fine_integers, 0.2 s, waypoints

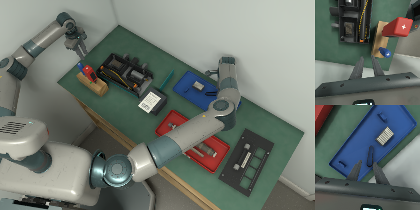R 655 -616 61, 0 0 -100, 100 6 0, 45. L 747 177 183, 0 0 -100, -98 21 0, 30. Base. Camera -63 -451 1297, 43 12 -89, 14 -99 -7
65466,-61573,6141,21485,22920,18,4460,74679,17678,18260,19772,-24365,-43,2970,0,0,0

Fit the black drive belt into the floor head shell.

65433,-61565,4567,21672,22759,21,1160,74679,17664,18261,19769,-24360,-32,2970,-1,-5,3
